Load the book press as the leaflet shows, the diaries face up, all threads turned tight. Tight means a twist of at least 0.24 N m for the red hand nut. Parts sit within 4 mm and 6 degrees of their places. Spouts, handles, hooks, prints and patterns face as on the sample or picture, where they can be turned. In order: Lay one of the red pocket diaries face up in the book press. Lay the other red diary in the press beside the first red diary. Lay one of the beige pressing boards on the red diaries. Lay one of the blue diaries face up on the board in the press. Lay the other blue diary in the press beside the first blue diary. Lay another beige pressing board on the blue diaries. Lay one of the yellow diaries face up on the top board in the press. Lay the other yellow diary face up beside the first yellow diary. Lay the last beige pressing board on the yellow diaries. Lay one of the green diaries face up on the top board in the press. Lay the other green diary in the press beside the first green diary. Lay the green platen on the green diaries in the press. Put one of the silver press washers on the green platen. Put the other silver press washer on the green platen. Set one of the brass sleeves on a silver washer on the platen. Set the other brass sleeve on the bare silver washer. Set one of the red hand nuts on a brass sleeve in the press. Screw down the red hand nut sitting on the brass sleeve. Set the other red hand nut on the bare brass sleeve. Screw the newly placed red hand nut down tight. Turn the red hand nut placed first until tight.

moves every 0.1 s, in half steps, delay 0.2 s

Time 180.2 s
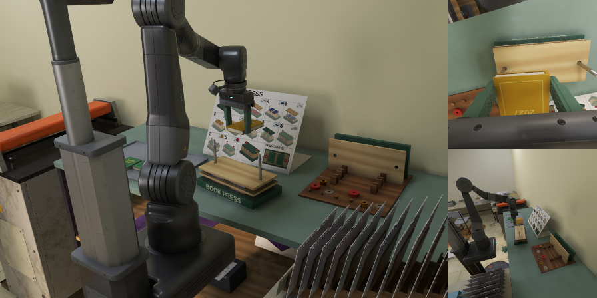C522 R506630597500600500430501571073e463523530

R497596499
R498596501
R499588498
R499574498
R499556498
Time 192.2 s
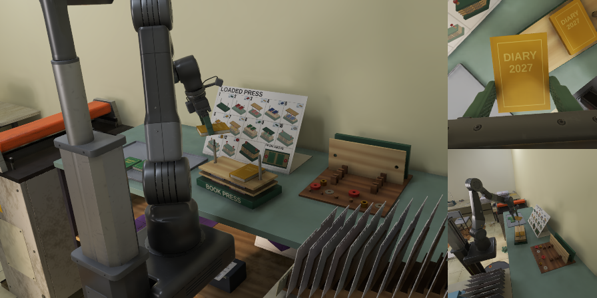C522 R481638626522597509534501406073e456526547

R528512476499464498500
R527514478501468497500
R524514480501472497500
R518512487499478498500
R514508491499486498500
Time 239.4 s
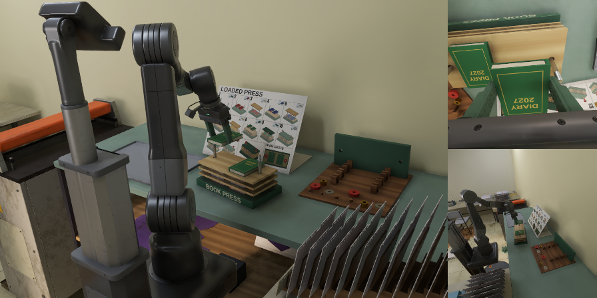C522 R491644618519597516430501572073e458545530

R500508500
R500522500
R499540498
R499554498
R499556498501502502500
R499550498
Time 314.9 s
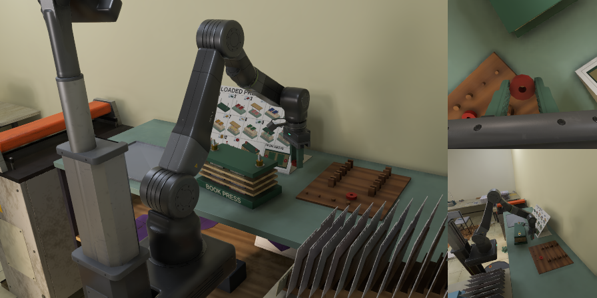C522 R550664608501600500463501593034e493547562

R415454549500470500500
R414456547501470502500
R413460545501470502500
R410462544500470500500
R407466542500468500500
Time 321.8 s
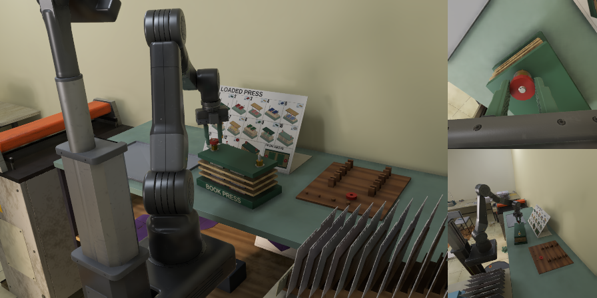C522 R483652632500600499598500521039e461540560

R499500498500476500500
R501500497500448500500
R501500497500422500500
R501500497500402500500
R499500498500394500500
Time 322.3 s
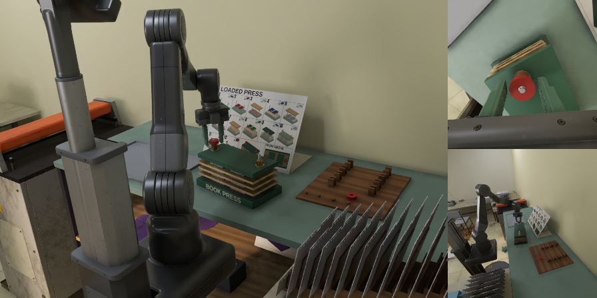C522 R484653632500600499592500540045e461540560

R499500498500392500500
R501498497500392500500
R501498497501392502500
R501498497501392502500
R501498497500392500500
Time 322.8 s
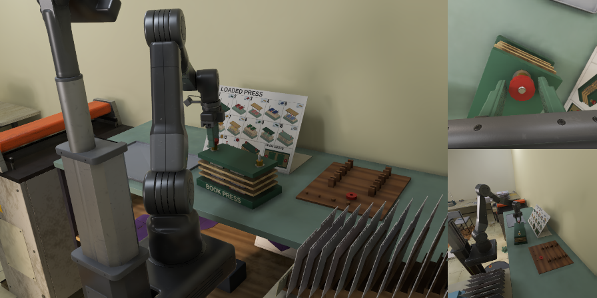C522 R484653632501600500507500600045e461540560

R499498498500390500500
R499500498500390500500
R501500497500392500500
R500498496500392500500
R498498496500392500500
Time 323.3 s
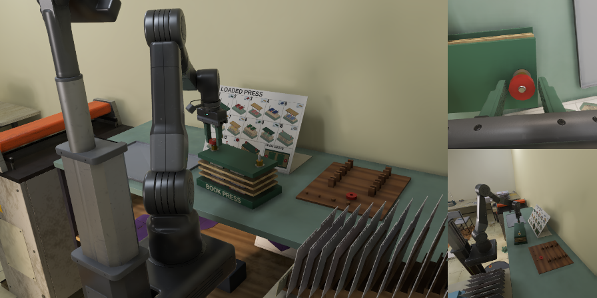C522 R484653632500600500417500556045e461540560

R499498498500392500500
R501500497500392500500
R501500497500392500500
R499498498502392499500
R499498498502392499500
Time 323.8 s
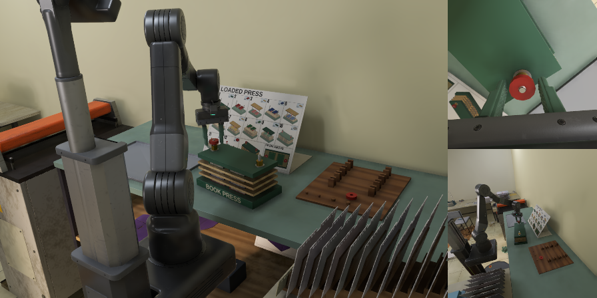C522 R484653632500600500409500458045e461540560

R501498497500392500500
R501498497500392500500
R501498497500392500500
R498498496500392500500
R499500498500392500500
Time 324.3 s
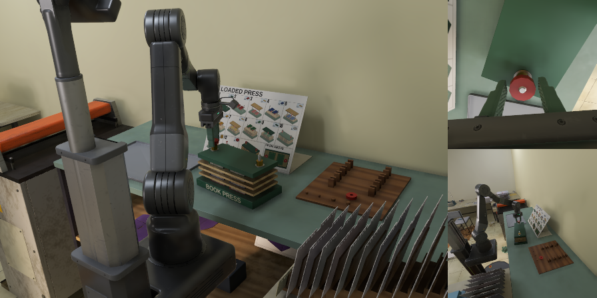C522 R484653632500600500489500401045e461539560

R501500497500392500500
R501498497500404500500
R501498497500422500500
R499498498502454499500
R499498498503484501500
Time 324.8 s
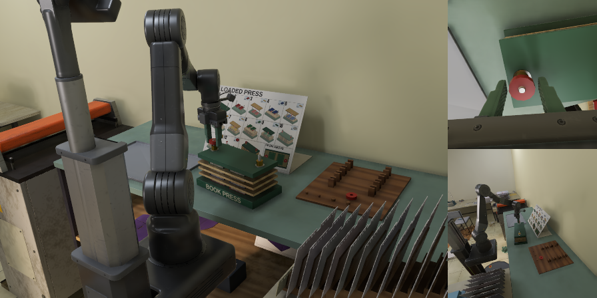C522 R483653631500600499576500435045e461540560

hold
R501500497500500500460
R501500497500500500460
R501498497500500500460
R501498497
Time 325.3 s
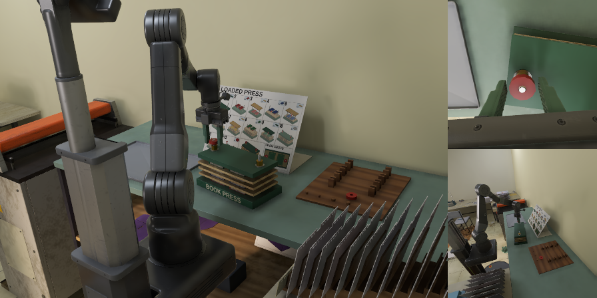C522 R483653632500600500584500446045e461539560

R501498497500500500490
R501498497500500500490
R501498497500502500490
R501498497500524500500
R501498497500554500500
R501498497500580500500
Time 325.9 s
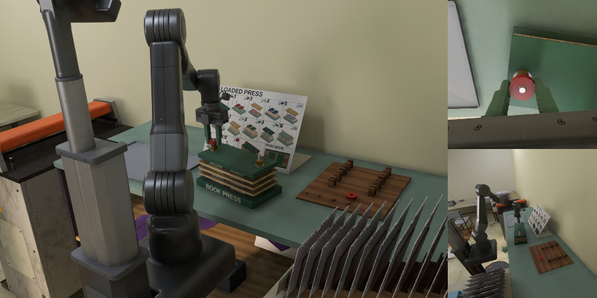C522 R483653632499600500584501446034e461539560

R501498497500598500500
R501498497500606500500
R501498497500608500500
R501498497500608500500
R501498497500608500500
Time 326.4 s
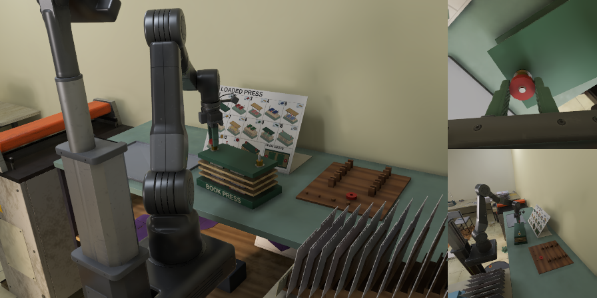C522 R483653632500600500522500403034e461539560

R501498497500608500500
R501498497500610500500
R500498496500610500500
R500498496500608500500
R500498496500608500500
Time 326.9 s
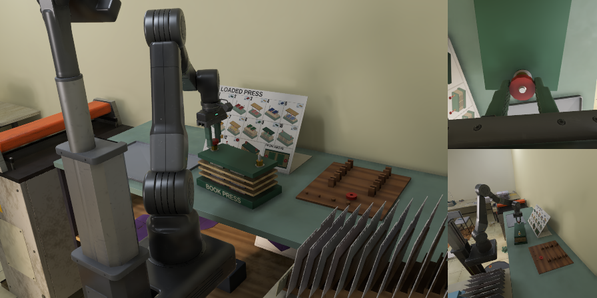C522 R483653632500600500427500431034e461539560

R501500497500608500500
R501500497500608500500
R501500497500610500500
R501500497500610500500
R501500497500608500500
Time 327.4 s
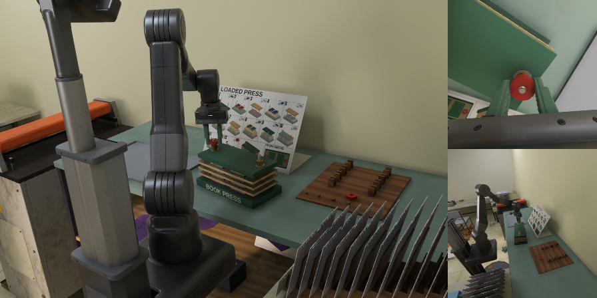C522 R484653632501600500407501537033e461540560

R501500497500608500500
R501500497500608500500
R500500496502608499500
R500500496502610499500
R500500496500610500500
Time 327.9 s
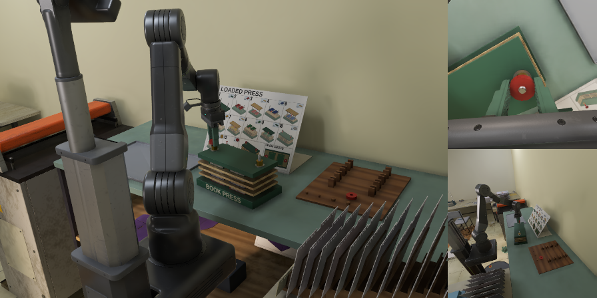C522 R484653632500600499484501599033e461540560

R500500496500608500500
R500500496500608500500
R500500496500608500500
R500500496500596500500
R500500496500578500512
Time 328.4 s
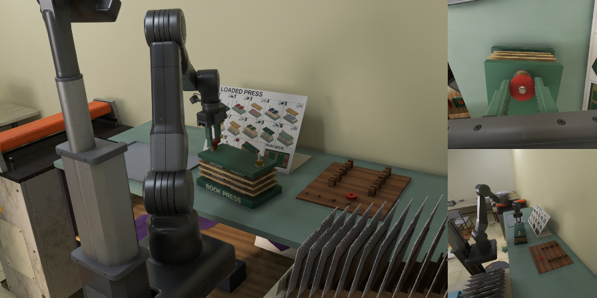C522 R484653632500600499570500571033e461540560

R500498496500548500500
hold
R499498498
hold
hold
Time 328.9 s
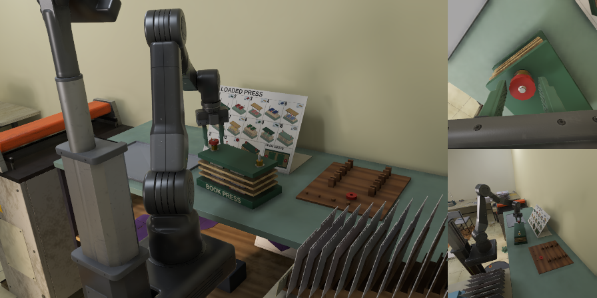C522 R484653631500600499598500520045e461540560

hold
R501500497500472500500
R501500497500440500500
R501498497500414500500
R499498498500398500500
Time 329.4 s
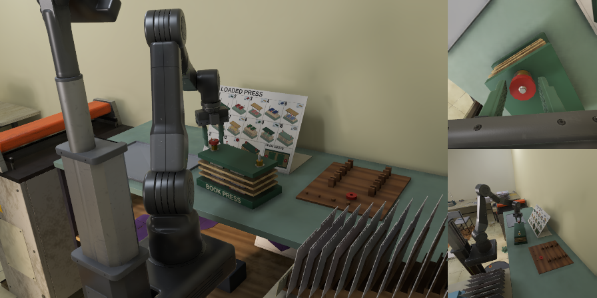C522 R484653632500600499591500542045e461540561

R499498498500394500500
R501500497500392500500
R501498497501392502500
R501498497501392502500
R501498497500392500500
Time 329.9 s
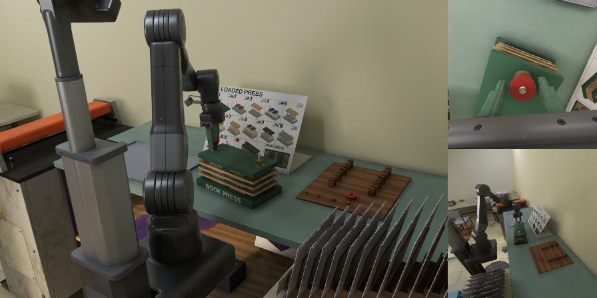C522 R483653632501600499524501597045e461540561

R499500498500392500500
R499500498500392500500
R501498497500392500500
R501498497500392500500
R501498497500392500500
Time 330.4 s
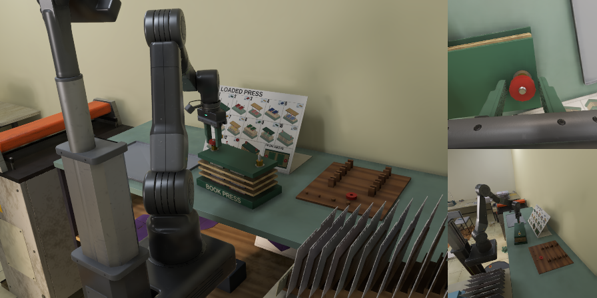C522 R483653632500600500422500563045e461540560

R499498498500392500500
R499498498500392500500
R499500498500392500500
R501500497500390500500
R501498497500390500500
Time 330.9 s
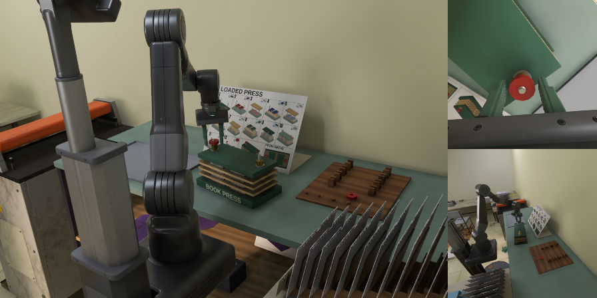C522 R483653632500600500403500475045e461540560

R501498497500392500500
R499498498500392500500
R499498498500392500500
R501498497500392500500
R501500497501392502500
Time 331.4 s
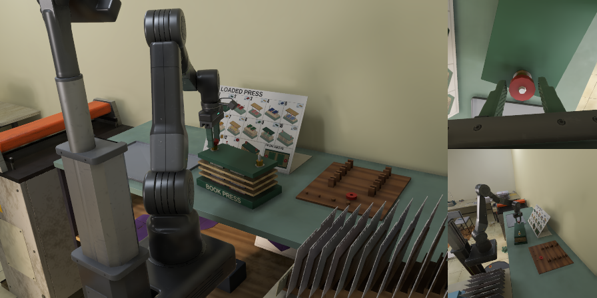C522 R483653632500600500483500402045e461540560

R499500498501392502500
R499498498502394499500
R501498497502408499500
R501498497500428500500
R501498497500460500500
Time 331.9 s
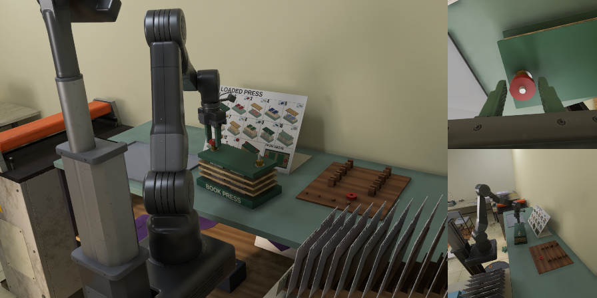C522 R483653632500600500572500431045e461540560

R499500498500486500500
hold
R501498497500502500460
R501498497500502500460
R501498497500500500460
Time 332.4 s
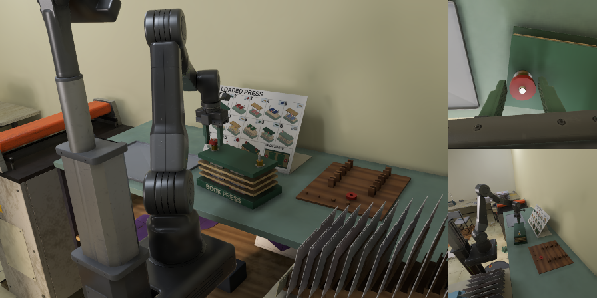C522 R483653632500600500584500445045e461540560

hold
R501498497500500500467
hold
R501498497500506500500
R501498497500530500500
R499498498500558500500
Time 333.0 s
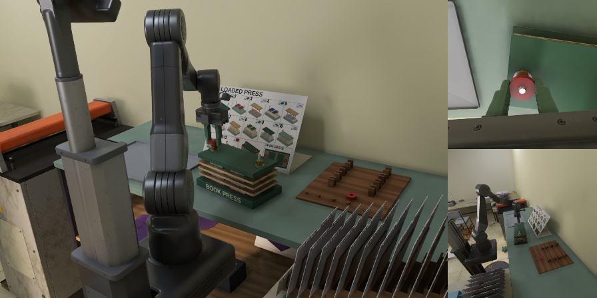C522 R483653632500600499583500445033e461540560

R501498497500584500500
R501498497500600500500
R501498497500606500500
R501498497500608500500
R501498497500608500500
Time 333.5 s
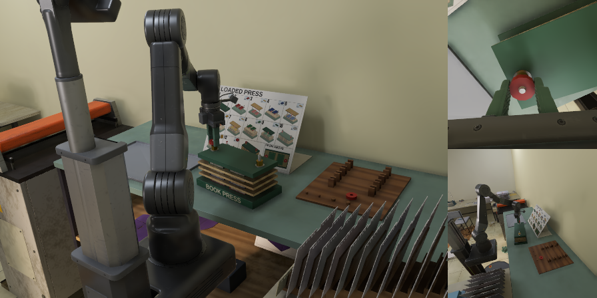C522 R483653632499600500528500404033e461540560

R501498497500608500500
R501498497500608500500
R501498497500608500500
R500498496500610500500
R500498496500610500500
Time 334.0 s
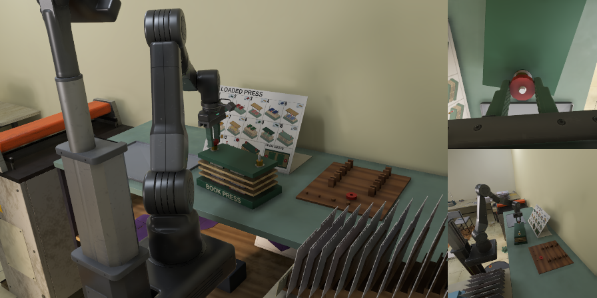C522 R483653632500600500440500420033e461540560

R500498496500608500500
R500498496500608500500
R500498496500608500500
R500498496500608500500
R500498496500608500500
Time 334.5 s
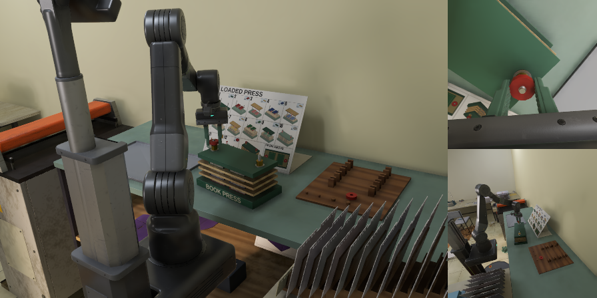C522 R484653632500600501401500512033e461539560

R500498496500610500500
R500498496500610500500
R498498496500608500500
R498498496500608500500
R498498496500608500500
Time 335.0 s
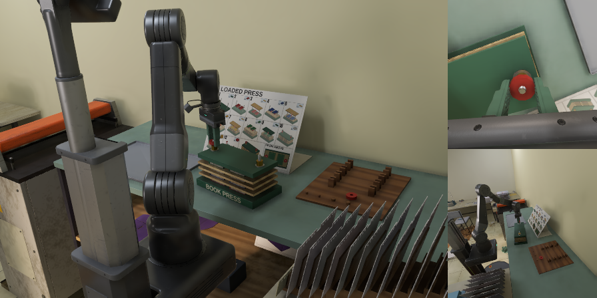C522 R484653632501600500469500595033e461540560

R498498496500608500500
R498498496500608500500
R498498496500608500500
R498498496500606500500
R499498498500592500500
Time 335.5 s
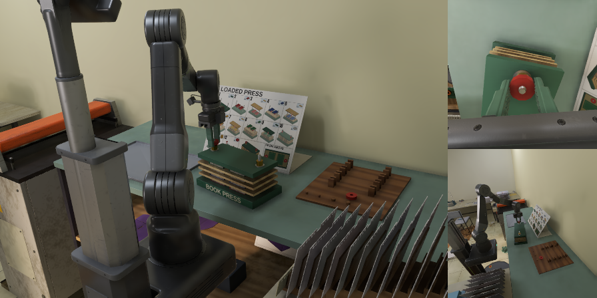C522 R484653632500600500557500582033e461540561

R499498498500574500512
R499498498500542500500
hold
hold
R499498498500500500500
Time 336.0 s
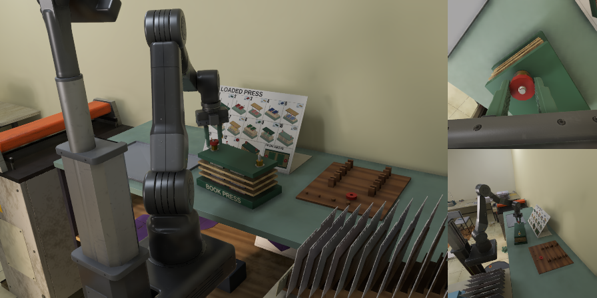C522 R484654632500600499598500520034e461540561

R501500497
hold
hold
hold
R499498498500470500500
R499498498500438500500
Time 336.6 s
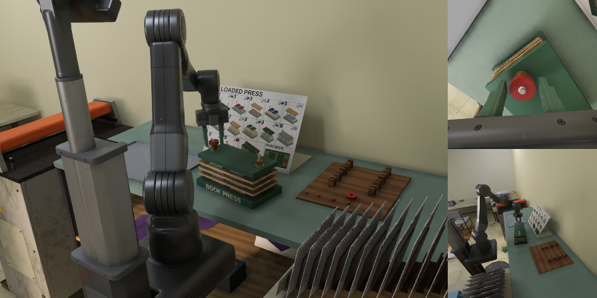C522 R484654632500600499598500520045e461540561

R501498497500416500500
R501498497501400502500
R501498497501394502500
R501500497500392500500
R499500498500392500500
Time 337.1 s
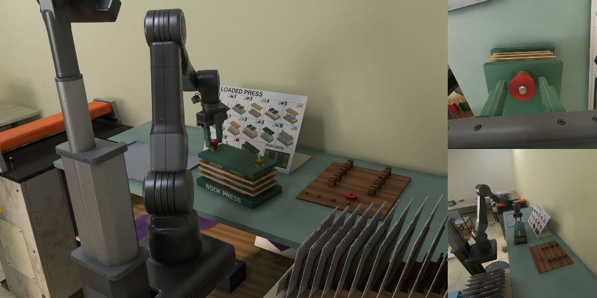C522 R483653632500600499561501579045e461540561

R499498498500392500500
R501498497500392500500
R501498497500392500500
R501498497500392500500
R499498498500390500500
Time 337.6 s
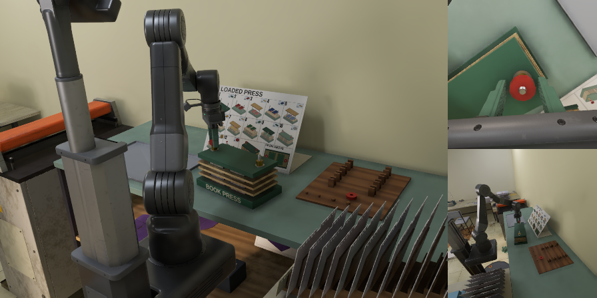C522 R484653632501600500454500589045e461540561

R499500498500390500500
R501500497500392500500
R501498497500392500500
R499498498500392500500
R499498498500392500500
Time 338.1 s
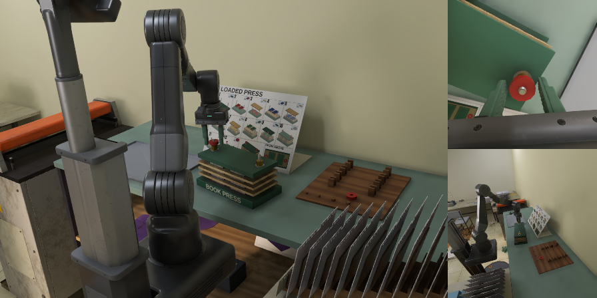C522 R484654632500600500400500505045e461540560

R501498497500392500500
R501498497500392500500
R499500498500392500500
R499500498500392500500
R501498497500392500500
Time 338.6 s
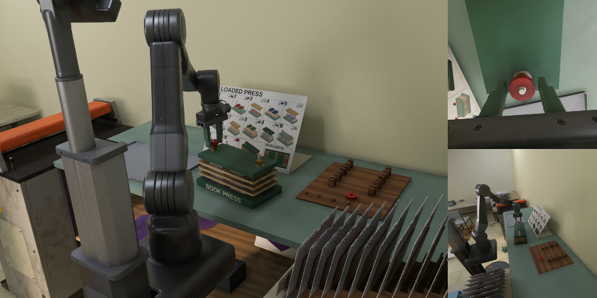C522 R483654632500600500444500417045e461540560

R501498497500392500500
R501498497500392500500
R499498498500392500500
R499498498500394500500
R501500497500408500500
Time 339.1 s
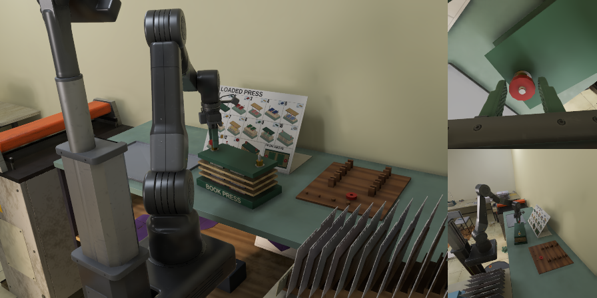C522 R483653632500600500543500410045e461540561

R501500497501428502500
R501498497501460502500
R501498497500486500500
hold
R499498498500500500460
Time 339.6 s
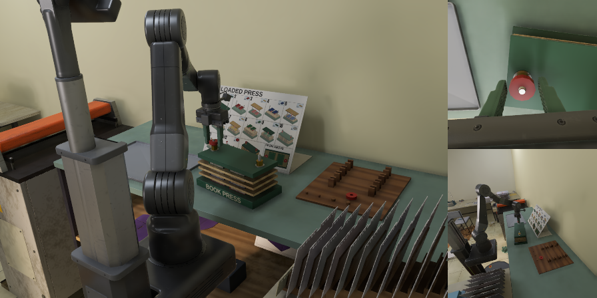C522 R484653632499600500583500445045e461540561

R499498498500502500460
R499500498500502500460
hold
R501500497502500499490
R501500497502500499490
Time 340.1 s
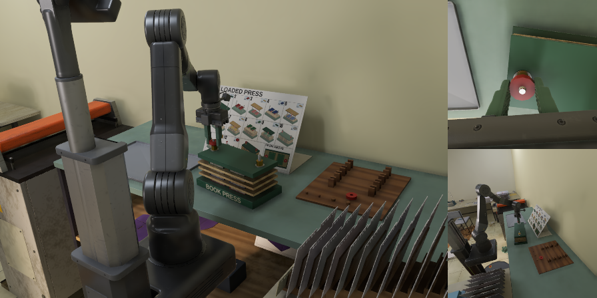C522 R483653632500600499583500445033e461540561

R501500497500504500490
R501500497500528500500
R501500497500558500500
R501500497500584500500
R501500497500600500500
